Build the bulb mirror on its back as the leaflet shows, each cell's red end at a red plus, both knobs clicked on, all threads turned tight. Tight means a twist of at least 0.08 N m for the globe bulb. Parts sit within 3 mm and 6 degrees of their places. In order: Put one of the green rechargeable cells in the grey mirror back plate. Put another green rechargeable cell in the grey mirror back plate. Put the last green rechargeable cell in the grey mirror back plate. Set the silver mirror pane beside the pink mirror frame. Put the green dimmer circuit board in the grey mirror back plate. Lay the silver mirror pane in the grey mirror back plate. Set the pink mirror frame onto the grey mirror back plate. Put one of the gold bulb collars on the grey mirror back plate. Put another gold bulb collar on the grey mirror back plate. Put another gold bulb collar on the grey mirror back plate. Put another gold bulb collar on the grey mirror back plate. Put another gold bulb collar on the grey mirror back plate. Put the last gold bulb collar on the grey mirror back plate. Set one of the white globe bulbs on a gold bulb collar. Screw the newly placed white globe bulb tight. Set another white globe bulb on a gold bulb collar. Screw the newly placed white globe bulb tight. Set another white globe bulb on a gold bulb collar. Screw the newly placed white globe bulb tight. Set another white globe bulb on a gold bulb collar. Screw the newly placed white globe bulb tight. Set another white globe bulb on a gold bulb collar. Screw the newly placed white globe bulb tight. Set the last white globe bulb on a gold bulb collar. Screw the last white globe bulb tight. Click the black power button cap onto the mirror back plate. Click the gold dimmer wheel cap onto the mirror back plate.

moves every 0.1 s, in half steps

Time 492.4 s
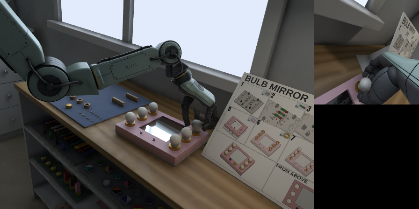C525 R542604443500600499599500488040t520527649i531585650m508585650r487548579e433563412

R500500500502436501500
R502500501503436500500
R500502500503438500500
R500500500502438501500
R500500500502436501500
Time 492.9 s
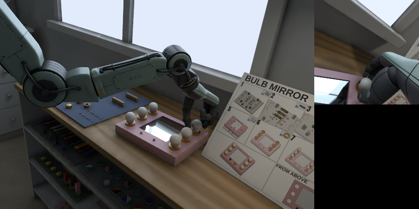C525 R542604443500600499588501548040t520527649i531585650m508585650r487548579e435563405

R501500498503436503500
R501500498503436503500
R500500500502434501500
R500500500502432501500
R501498498503430503500
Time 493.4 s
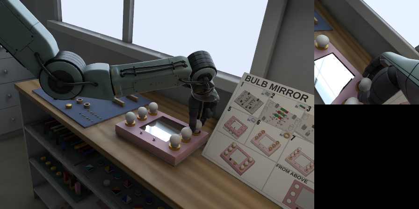C525 R542605442501600499541500591040t520527649i531585650m508585650r487548579e447555401

R500498500503438503500
R500498500502450501500
R500498500500456503500
R500498500499458502500
R500498500500466500500
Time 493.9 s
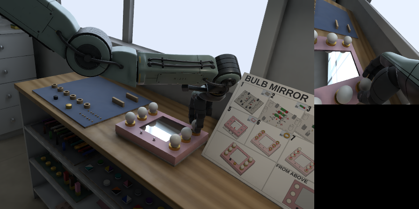C525 R542605442500600500495500600040t520527649i531585650m508585650r487548579e463539401

hold
R500498500
hold
Rt499503500i500498500m500496500
Rt499505500i500496500m500494500
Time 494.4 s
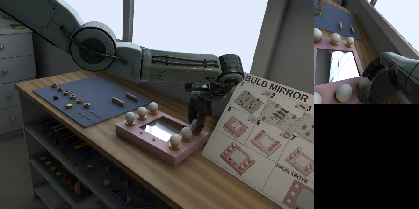C525 R542604442500600500492500600037t520528649i531584650m508583650r487548579e466536402

hold
Rt500504500i500496500m500494500
R499500502500498500500t500499500i500496500m500494500
Ri500496500m500499499
Ri500496500
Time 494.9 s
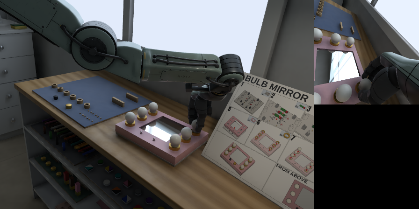C525 R542604443500600500491500600030t519529649i531578650m509578650r487548579e466536402

Ri500496500
Ri500496500
Rt501504500i500499500m500499500
Rt501508498i499498499m499497499r500500498
Rt501511498i499497499m499495499r500500496
R500498500500510500500i499496499
R500498500500528500500i500495498r500500496
R500498500500540500500r500500497
